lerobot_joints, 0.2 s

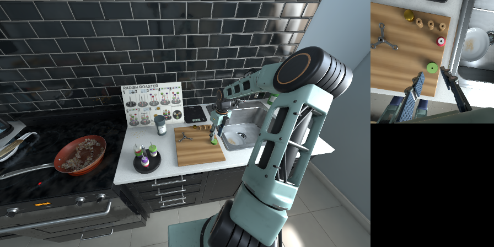R joints 45 40 39 100 -30 51 -18, 513 -142 84, 0 1 -100, 41 -91 -1, 52. Torso joints 442. Base. Camera 3 122 670, 74 -11 -67, -14 -99 0
{"j1.pos": 45.0, "j2.pos": 39.7, "j3.pos": 38.6, "j4.pos": 100.2, "j5.pos": -30.3, "j6.pos": 51.1, "j7.pos": -17.6, "grip.pos": 37, "t1.pos": 441.5, "forward.pos": 0.0, "left.pos": 0.0, "turn_left.pos": 0.0}

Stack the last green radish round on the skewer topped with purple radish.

{"j1.pos": 44.5, "j2.pos": 40.1, "j3.pos": 37.9, "j4.pos": 100.6, "j5.pos": -31.1, "j6.pos": 50.0, "j7.pos": -17.1, "grip.pos": 37, "t1.pos": 441.6, "forward.pos": -0.1, "left.pos": -0.1, "turn_left.pos": 0.0}
